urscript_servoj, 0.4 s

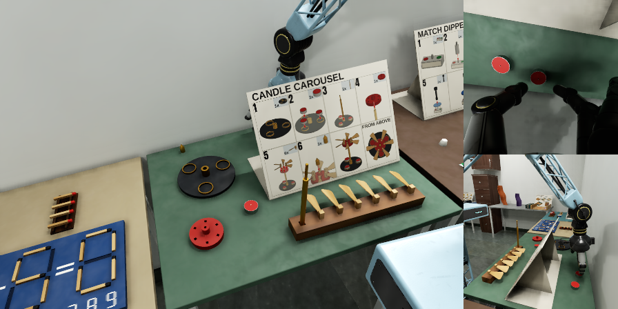R joints 4 56 18 87 -26 32 -74, 848 112 62, 15 3 -99, -18 98 0, 49, tips 0 -38 176, 30 124 157, 0 35 178, -30 124 157. Torso joints 577. Camera -7 419 653, 76 -9 -64, -20 -97 -10
servoj([0.0630, 0.9833, 0.3075, 1.5105, -0.4611, 0.5649, -1.2835])
rq_move(173)
set_thumb([0.000, -0.038, 0.176])
set_index([0.030, 0.124, 0.157])
set_middle([0.000, 0.035, 0.178])
set_ring([-0.030, 0.124, 0.157])
set_torso([0.577])

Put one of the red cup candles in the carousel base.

servoj([0.0650, 0.9960, 0.3016, 1.5139, -0.4661, 0.5484, -1.2835])
set_thumb([0.000, -0.037, 0.176])
set_ring([-0.030, 0.125, 0.157])
